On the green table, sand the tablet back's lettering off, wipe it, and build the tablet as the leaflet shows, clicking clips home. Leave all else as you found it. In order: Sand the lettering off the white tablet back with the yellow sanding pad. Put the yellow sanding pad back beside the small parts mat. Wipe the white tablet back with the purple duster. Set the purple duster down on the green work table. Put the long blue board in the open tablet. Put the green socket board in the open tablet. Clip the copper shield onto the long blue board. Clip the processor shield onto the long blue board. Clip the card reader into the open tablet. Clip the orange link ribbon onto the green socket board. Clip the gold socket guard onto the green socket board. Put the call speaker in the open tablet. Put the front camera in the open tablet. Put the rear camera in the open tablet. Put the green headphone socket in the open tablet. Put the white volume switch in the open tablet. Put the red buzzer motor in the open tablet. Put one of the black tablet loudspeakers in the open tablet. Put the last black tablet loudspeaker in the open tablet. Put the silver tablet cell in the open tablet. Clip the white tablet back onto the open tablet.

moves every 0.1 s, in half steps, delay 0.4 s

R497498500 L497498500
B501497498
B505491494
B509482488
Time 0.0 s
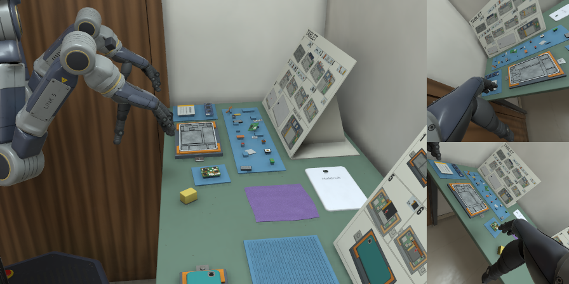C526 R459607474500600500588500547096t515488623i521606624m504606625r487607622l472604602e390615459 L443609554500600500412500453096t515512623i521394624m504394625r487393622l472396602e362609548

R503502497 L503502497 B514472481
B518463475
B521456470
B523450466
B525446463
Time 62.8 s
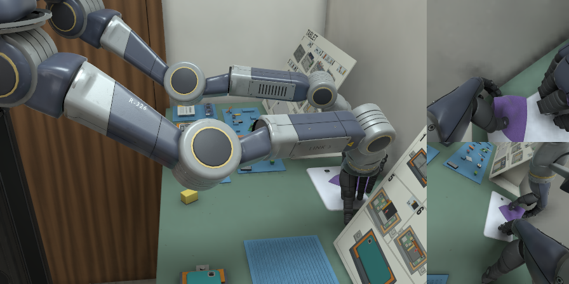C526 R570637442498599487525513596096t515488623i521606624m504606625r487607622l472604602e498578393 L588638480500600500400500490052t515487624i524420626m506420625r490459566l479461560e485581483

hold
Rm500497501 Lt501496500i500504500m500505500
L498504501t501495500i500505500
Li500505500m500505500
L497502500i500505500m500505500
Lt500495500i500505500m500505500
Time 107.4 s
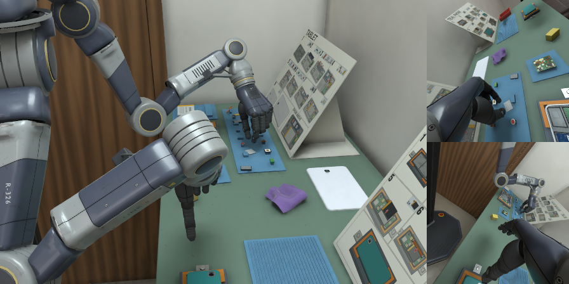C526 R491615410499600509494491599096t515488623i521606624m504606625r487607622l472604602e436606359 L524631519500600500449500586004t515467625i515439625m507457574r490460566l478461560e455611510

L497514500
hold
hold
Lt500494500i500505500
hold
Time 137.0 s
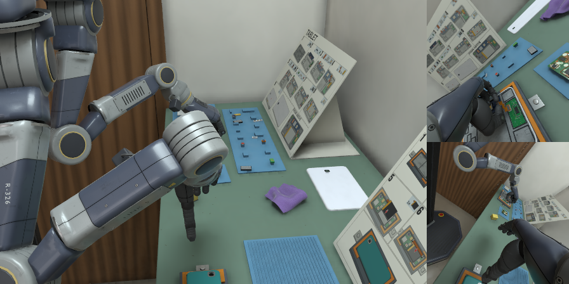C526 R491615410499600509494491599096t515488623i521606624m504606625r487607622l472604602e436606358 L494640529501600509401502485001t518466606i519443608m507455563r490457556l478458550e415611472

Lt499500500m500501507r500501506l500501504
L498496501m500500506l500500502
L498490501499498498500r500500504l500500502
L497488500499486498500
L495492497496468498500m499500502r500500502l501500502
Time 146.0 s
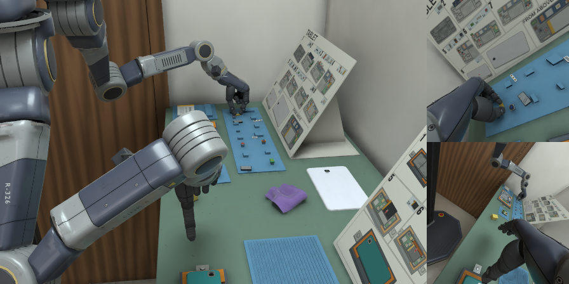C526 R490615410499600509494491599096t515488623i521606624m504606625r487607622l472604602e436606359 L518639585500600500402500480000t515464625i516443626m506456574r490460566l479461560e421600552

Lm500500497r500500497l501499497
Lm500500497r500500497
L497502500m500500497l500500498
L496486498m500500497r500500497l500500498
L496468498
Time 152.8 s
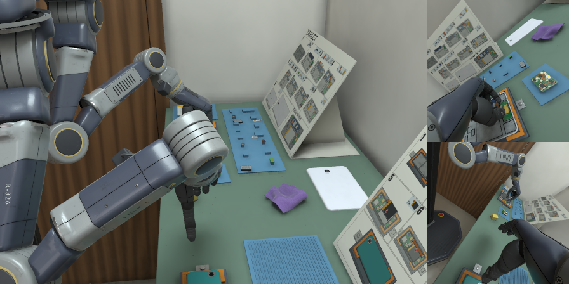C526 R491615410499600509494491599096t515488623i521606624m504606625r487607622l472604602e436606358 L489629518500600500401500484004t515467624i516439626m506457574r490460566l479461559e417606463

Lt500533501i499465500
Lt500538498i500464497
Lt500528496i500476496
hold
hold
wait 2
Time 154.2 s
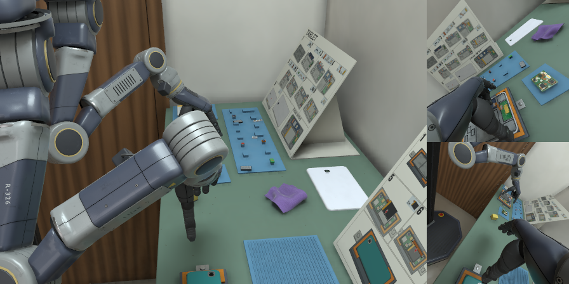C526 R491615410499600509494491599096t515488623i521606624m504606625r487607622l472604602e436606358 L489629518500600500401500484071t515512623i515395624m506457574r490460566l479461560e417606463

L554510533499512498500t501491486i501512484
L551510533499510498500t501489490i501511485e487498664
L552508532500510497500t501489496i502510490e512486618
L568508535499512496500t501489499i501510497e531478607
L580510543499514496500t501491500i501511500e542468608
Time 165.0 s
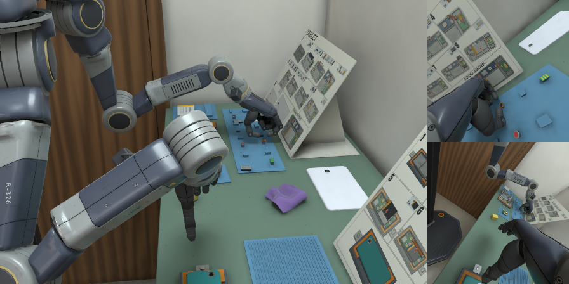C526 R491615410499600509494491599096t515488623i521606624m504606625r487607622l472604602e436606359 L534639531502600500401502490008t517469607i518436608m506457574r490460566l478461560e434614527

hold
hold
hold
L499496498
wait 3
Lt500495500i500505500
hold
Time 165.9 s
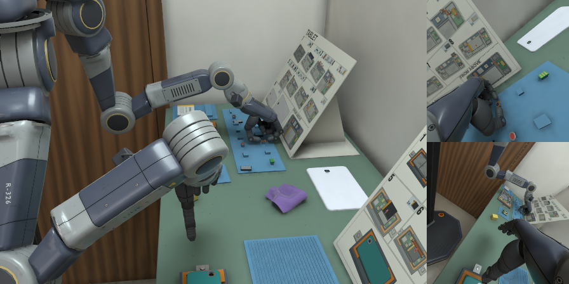C526 R491615410499600509494491599096t515488623i521606624m504606625r487607622l472604602e436606359 L534642530503600500401503490008t517469607i518436608m506457574r490460566l478461560e433614525

Li500505500
Li501505500
Lt500499500i501505500
Lt500502499i500502499
Lt500499498i500503497m500500498r500499498l501499498
Lt501497497i501503497m500500497r500500497
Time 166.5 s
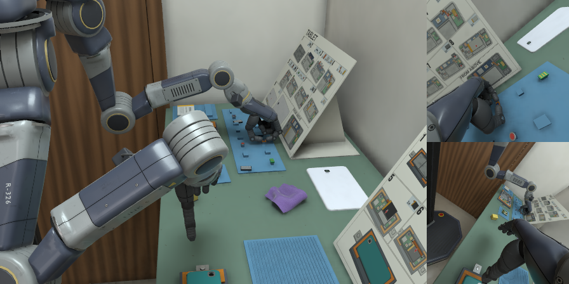C526 R491615410499600509494491599096t515488623i521606624m504606625r487607622l472604602e436606359 L534642530503600500401503490001t517465607i518441608m506457574r490460566l478461560e433614525

Lm500500497r500500497l501499497
Lt501495498i501505498m500500497r500500497
L498490501m500500497r500500497l500500498
L497472500m500500497r500500497l500500498
L487464506m500500497r500500497l500500498
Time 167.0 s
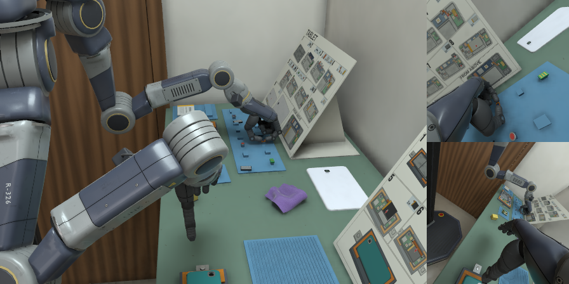C526 R491615410499600509494491599096t515488623i521606624m504606625r487607622l472604602e436606359 L534642530502600500401502490001t518466606i519443608m507457572r490460564l479460558e433614525

L468474518
L443486537m500500497r500499497l500499498
L417492556
L400496564m500500497r500499498l500499498
L396498568500498500500
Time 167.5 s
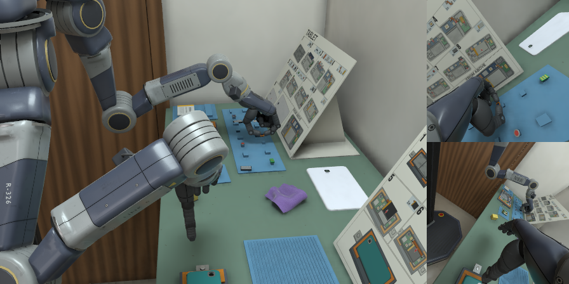C526 R491615410499600509494491599096t515488623i521606624m504606625r487607622l472604602e436606359 L533636531503600500401503490001t518466606i519443608m507456567r490460560l479460555e433614526

L396498568
L394498570m500499499r500499499l500499499
L403500562500500503500
L424504550
L450514534r499499499
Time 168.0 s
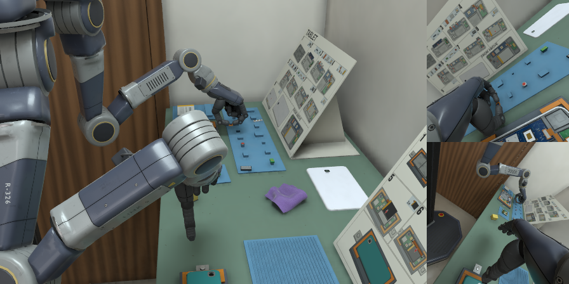C526 R490615410499600509494491599096t515488623i521606624m504606625r487607622l472604602e436606359 L509635547504600500401504489001t518466606i519443608m507456564r490459557l478459552e422618513

L476526515
L493524504
L497512500
hold
hold
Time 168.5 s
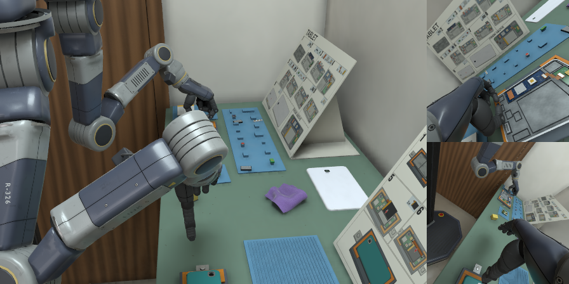C526 R491615410499600509494491599096t515488623i521606624m504606625r487607622l472604602e436606358 L489637560503600500401503489001t518466606i519443608m507455563r490458556l478458551e420618505

hold
L500500503
L498500504500502500500
L498502504
L498504501
L499504498
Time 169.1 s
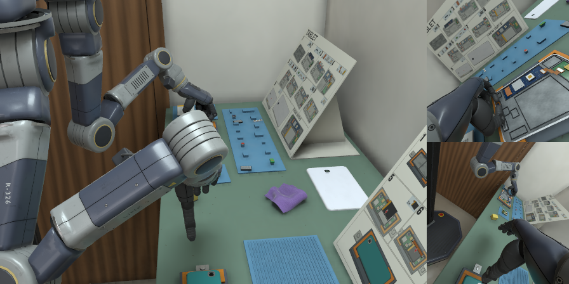C526 R491615410499600509494491599096t515488623i521606624m504606625r487607622l472604602e436606358 L488639560502600500401502489001t518466606i519443608m507455563r490457556l478458551e420618503

L500502497
hold
L502500499
hold
L498500501
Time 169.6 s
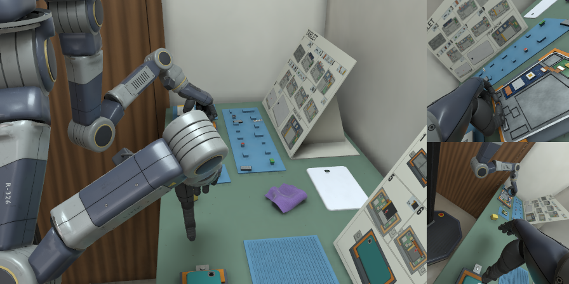C526 R491615410499600509494491599096t515488623i521606624m504606625r487607622l472604602e436606359 L489640560502600500401502490001t518466606i519443608m507455563r490457556l478458551e420618503

hold
hold
L497500500
hold
L497500500500502500500
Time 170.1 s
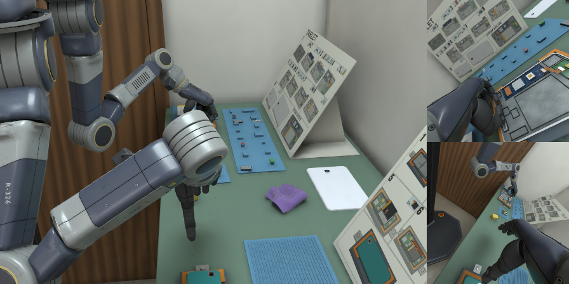C526 R491615410499600509494491599096t515488623i521606624m504606625r487607622l472604602e436606359 L489640560502600500401502490001t518466606i519443608m507455563r490457556l478458551e420618504

L496500498500504500500
L497500497500504500500
hold
hold
L498502501
hold
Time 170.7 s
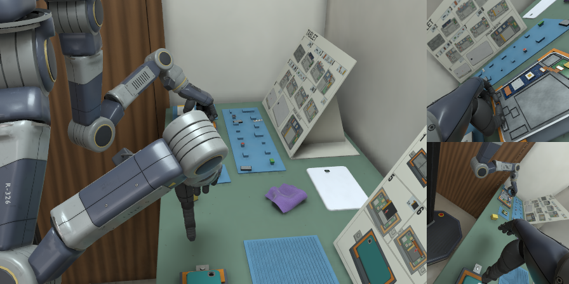C526 R491615410499600509494491599096t515488623i521606624m504606625r487607622l472604602e436606359 L489640560502600500400502491001t518466606i519443608m507455563r490457556l478458551e420618503

hold
Lt500497498i501504498
Lt500499500i500501500
Lt500501500i500499500
Lt500503500i499498500
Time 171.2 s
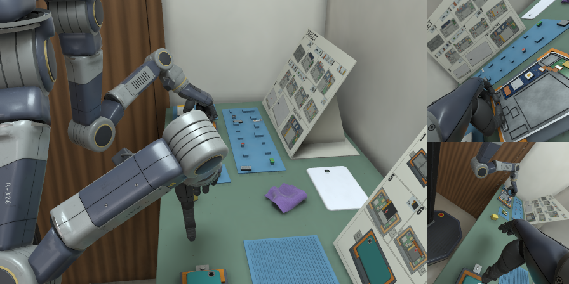C526 R491615410499600509494491599096t515488623i521606624m504606625r487607622l472604602e436606359 L489640560502600500400502492001t518466606i519443608m507455563r490457556l478458551e420618504

Lt500504500i499496500
Lt500504501
Lt500503500i500496500
Li500497501
L500498500
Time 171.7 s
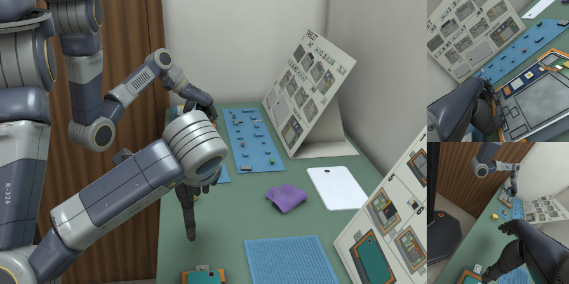C526 R491615410499600509494491599096t515488623i521606624m504606625r487607622l472604602e436606359 L489640560502600500400502492003t518467606i519443608m507455563r490457556l478458551e420618504

L499492498
L497482500t500498500
L504470505i500499500m500501505r500502503l500500502
L515464511m500502507r500502506l501502505
L540474532m500501507r500502506l500502503e498494577
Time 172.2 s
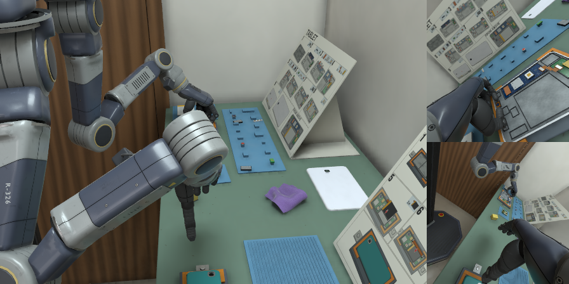C526 R491615410499600509494491599096t515488623i521606624m504606625r487607622l472604602e436606358 L489640560502600500400502492009t518471606i518439608m507455563r490457556l478458551e420618504

L567490553m500500506r500500503l501502505
L580498566500498500500r500500502
L584498563m500499503r500500502l501501503
L566498552500498497500r500500502l500500502
L548496536r500500502
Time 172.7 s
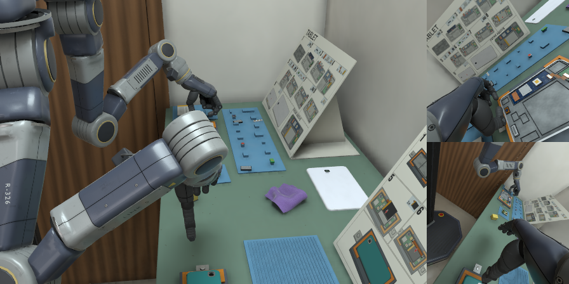C526 R490615410499600509494491599096t515488623i521606624m504606625r487607622l472604602e436607358 L493634563502600500400502492007t518469606i518438608m507457569r490460561l478460555e420618514

L524496516r500500502
L507498505
L498500501502498499500
hold
hold
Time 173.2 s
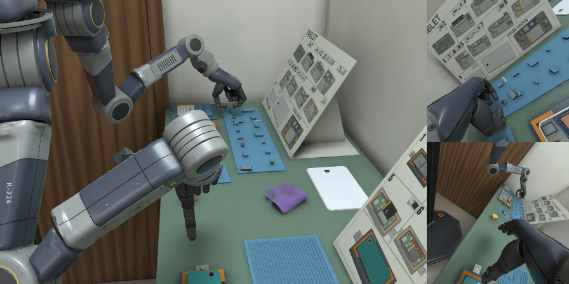C526 R491615410499600509494491599096t515488623i521606624m504606625r487607622l472604602e436607358 L512634578502600500400502491007t518469606i518437608m507456574r490460564l478461559e427611536

L502520493
L507538489
L505538491
L502526496
L499512498
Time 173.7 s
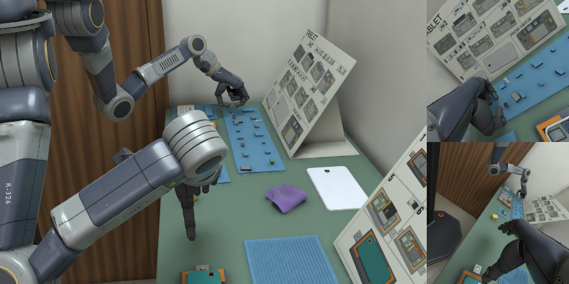C526 R491615410499600509494491599096t515488623i521606624m504606625r487607622l472604602e436607358 L513634579502600500401502490007t518469606i518437608m507456574r490460566l478461559e428610537

hold
hold
Lt500496501i500505500
L499500498
Lt499496500i500505500
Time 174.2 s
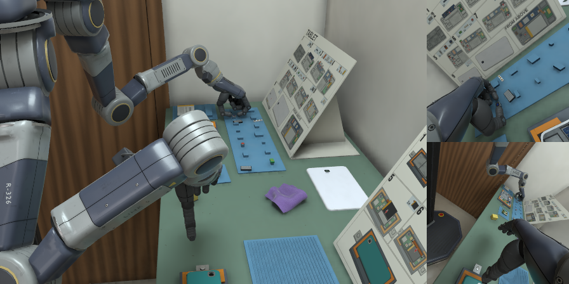C526 R491615410499600509494491599096t515488623i521606624m504606625r487607622l472604602e436607358 L514641577502600500401502490007t518469606i518437608m507456574r490460566l478461559e427612534

Lt500497500i501506500
Lt500502499i500501499
Lt501499498i501503497m500500499r500500499l501500499
Lm500500497r500500497l501500497
Lt500496498i500503498
L497496500i501504499m500500497r500500497
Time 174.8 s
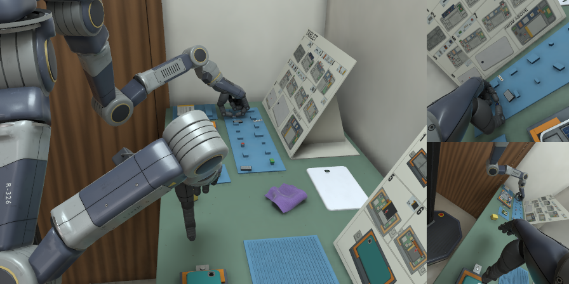C526 R491615410499600509494491599096t515488623i521606624m504606625r487607622l472604602e436607358 L514642577502600500401502490001t518465607i518442609m507456574r490460566l478461559e427612534

L497482500t500496498m500500497r500500497l501500498
L496466498i501505498m500500497l501499498
L483468488t500495498i500505498m500500497r500500497l500499498
L464478478m500500497r500499497l500500498
L437488459
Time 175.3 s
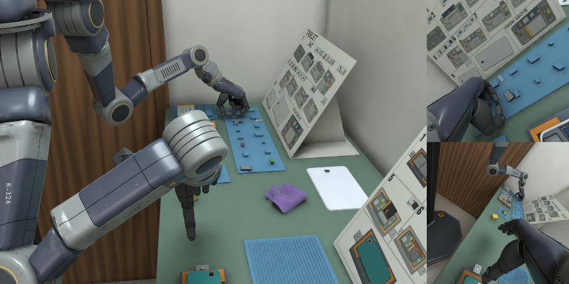C526 R491615410499600509494491599096t515488623i521606624m504606625r487607622l472604602e436607358 L514641577502600500401502490001t518466606i519443608m507456571r490460563l479461557e427612534

L414492444500498500500m500500497r500499498l500499498
L404496434
L405498436
L423502447498500501500m500499498r500499499l500499498
L445508462
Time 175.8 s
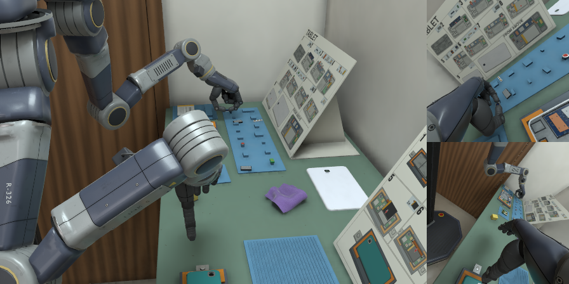C526 R491615410499600509494491599096t515488623i521606624m504606625r487607622l472604602e436607358 L507635572503600500401503490001t518466606i518443608m507456566r490459558l479460553e424614528

L469520479
L488526495t501495498r500499499
L496520501
hold
hold
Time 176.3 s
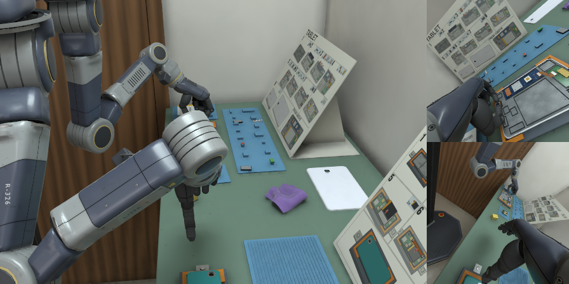C526 R490615410499600509494491599096t515488623i521606624m504606625r487607622l472604602e436607358 L485635557503600501401503489002t518466606i518443608m507455563r490458557l478458551e420618500

hold
L501500502500504500500
L504500502500508500500
L503504500500508500500
L500504500
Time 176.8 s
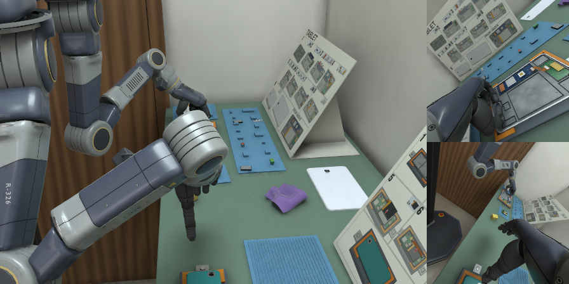C526 R491615410499600509494491599096t515488623i521606624m504606625r487607622l472604602e436607358 L484639556503600500401503489002t518466607i518443608m507455562r490457556l478458550e420618496

L497504500
L496502498
L496502495
hold
hold
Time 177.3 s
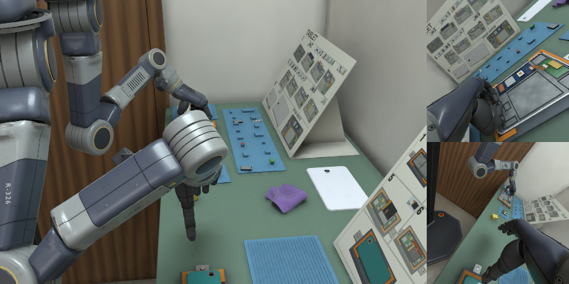C526 R491615410499600509494491599096t515488623i521606624m504606625r487607622l472604602e436607358 L484640557502600500400502494002t518466607i518444608m507455562r490457556l478458550e420618498

L500500503
hold
hold
hold
hold
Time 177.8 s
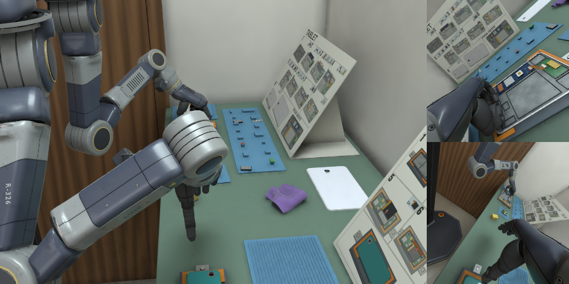C526 R491615410499600509494491599096t515488623i521606624m504606625r487607622l472604602e436607358 L484640556502600500400502494002t518466607i518444608m507455562r490457556l478458550e420618497

hold
L498502501
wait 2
Lt500497499i501504498
Lt500499499i500501499
Lt500501500i500499500
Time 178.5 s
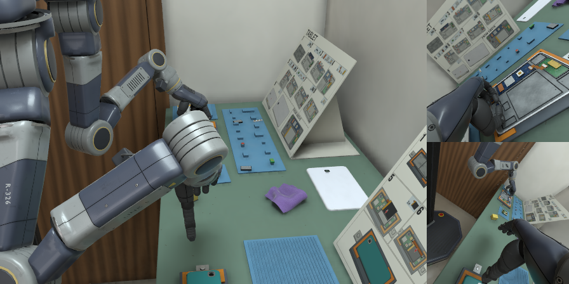C526 R491615410499600509494491599096t515488623i521606624m504606625r487607622l472604602e436607358 L484640556502600500400502494002t518466607i518444608m507455562r490457556l478458550e420618498

Lt500502500i500498500
Lt500504501i499496500
Lt500503500
Lt500501500
Lt500499500i500498500m500501502r500501502l500501501
L497498500m500501506r500501504l500501503
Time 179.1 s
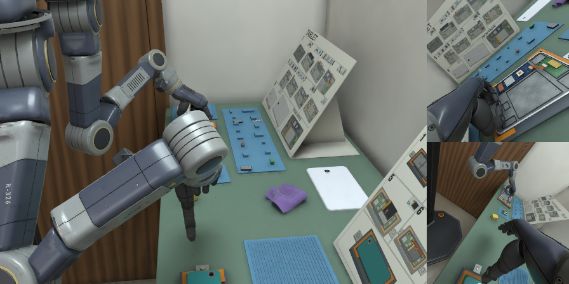C526 R491615410499600509494491599096t515488623i521606624m504606625r487607622l472604602e436607358 L484640556502600500400502494004t518468606i519443608m507455562r490457556l478458550e420618498

L497488500m500500507l501502506
L499474498m500500506r500501506l500501504
L502458499m499500505
L505450493m499501504r500501505l500500502
L521460478m500500502r500500502
L540478457m500500502r500500502
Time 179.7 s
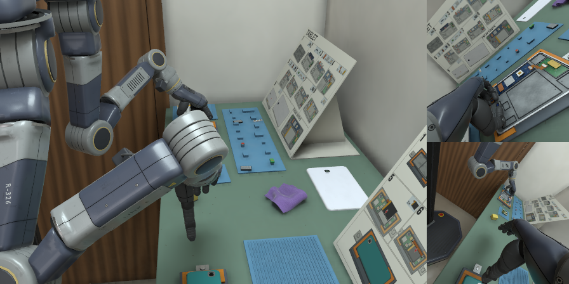C526 R491615410499600509494491599096t515488623i521606624m504606625r487607622l472604602e436607358 L484640556502600500400502494006t518469607i518438608m507456568r490458559l478459554e420618498

L559492436500498500500l500500502
L570502421
L573506416l501501502
L575506418
L576506419
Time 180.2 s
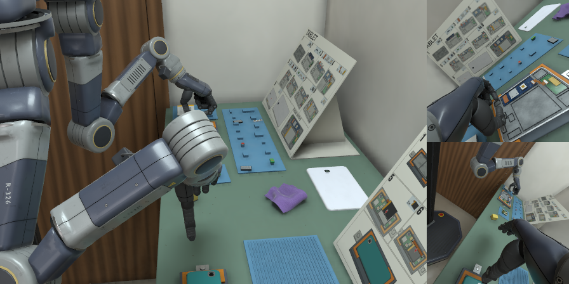C526 R491615410499600509494491599096t515488623i521606624m504606625r487607622l472604602e436607358 L489630551502600500400502494006t518468607i518438608m506456573r490460565l478460557e420618503

L576506419499498498500e516496557
L575506418e530492571
L573506419e547488573
L575506418
L570506424
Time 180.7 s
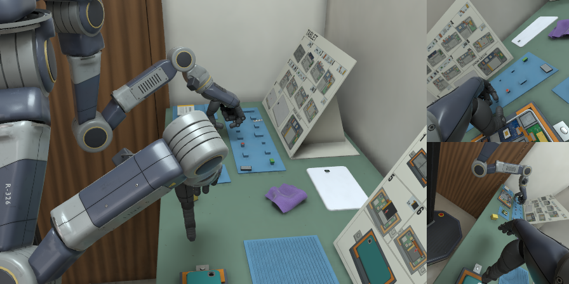C526 R491615410499600509494491599096t515488623i521606624m504606625r487607622l472604602e436607358 L510631529502600501400502493006t518468607i518438608m506456574r490460566l479461560e420618507

L556504438499498498500
L538502458
L519500479
hold
hold
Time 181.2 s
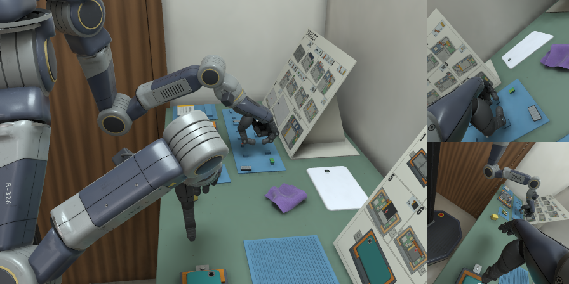C526 R491615410499600509494491599096t515488623i521606624m504606625r487607622l472604602e436606359 L530633507502600500400502492006t518468607i518438608m506456574r490460566l479461560e435614525

L497498503
hold
hold
L502520496
L505540493
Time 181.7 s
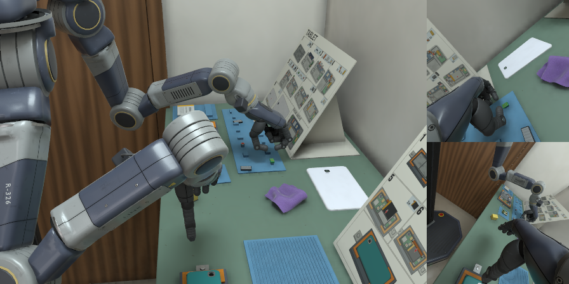C526 R491615410499600509494491599096t515488623i521606624m504606625r487607622l472604602e436607359 L536634501502600500400502491006t518468607i518438608m506456574r490460566l479461560e441612527

L503538495
L502526499502498499500
hold
L498502501
hold
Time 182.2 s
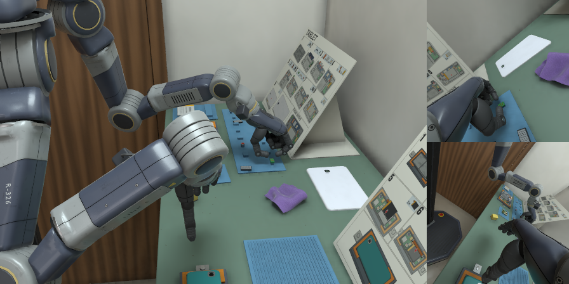C526 R491615410499600509494491599096t515488623i521606624m504606625r487607622l472604602e436607359 L537639500502600500400502491006t518468607i518438608m506456574r490460566l479461560e440613525

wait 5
Lt499495500i500505500
hold
Li501506500
Li501506500
Lt500502500i500503500
Lt500501498i500502498l500500499
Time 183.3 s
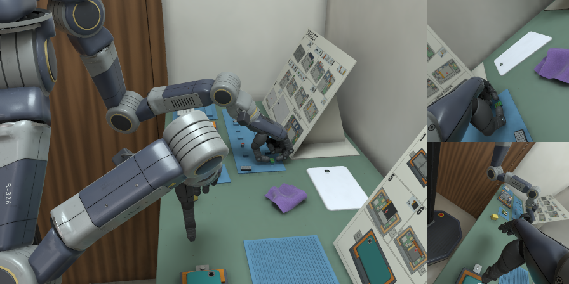C526 R491615410499600509494491599096t515488623i521606624m504606625r487607622l472604602e436607359 L537641500502600501401503490005t518467607i518439608m506456574r490460566l479461560e439613524

Lt501498497i501503497m500500497r500500497l500500498
Ll500500497
Lt501495498i501504498m500500497r500500497
Lm500500497r500500497l501499497
L497488500i500505498m500500497
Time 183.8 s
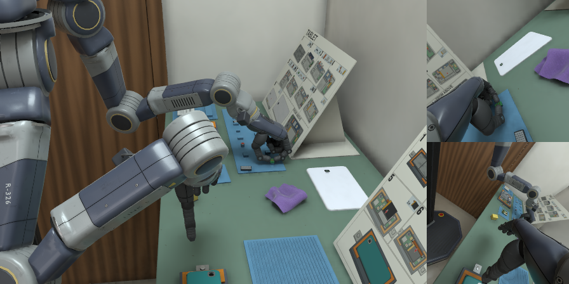C526 R491615410499600509494491599096t515488623i521606624m504606625r487607622l472604602e436607359 L537641500503600501401503490000t517465607i519444609m506456574r490460566l479461559e439613524

L497472500m500500497r499500497l501499498
L492468509m500500497r499500497l500500498
L482474522e492500509
L466484544m500500497r500499497l500500498
L448492569
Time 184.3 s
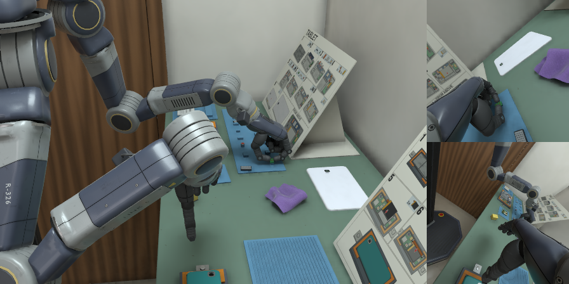C526 R491615410499600509494491599096t515488623i521606624m504606625r487607622l472604602e436607359 L537641500503600501401503490000t518465606i519445608m506456569r491460561l479460555e439613524

L436498586
L433498592m500499498r500499499l500499499
L433498595
L433498595
L433498595500498500500r500499499l500499499
